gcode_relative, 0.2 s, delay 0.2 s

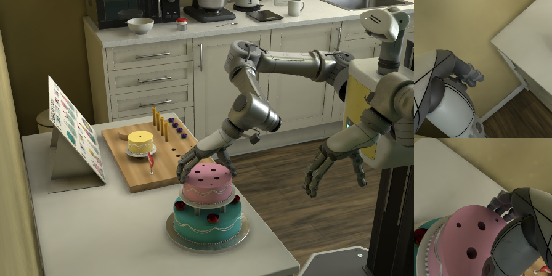R 661 145 176, 2 -7 -100, 100 -3 2, 104, tips 7 -24 127, 25 128 125, 7 130 125, -11 127 122. L 463 500 344, 1 0 -100, -100 0 -1, 104, tips 9 10 133, 25 -112 135, 6 -113 135, -11 -113 131. Base. Camera 956 1390 947, -20 -87 -45, -97 23 -1

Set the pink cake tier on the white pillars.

T1 G91 G1 X-0.8 Y-0.2 Z0.1 A0.0 B0.0 C0.0 S103.1
T1 M100 (thumb) 0.5 -3.5 -0.9
T1 M100 (index) 0.0 1.1 -0.2
T1 M100 (middle) 0.0 1.7 -0.2
T1 M100 (ring) 0.0 1.2 -0.6
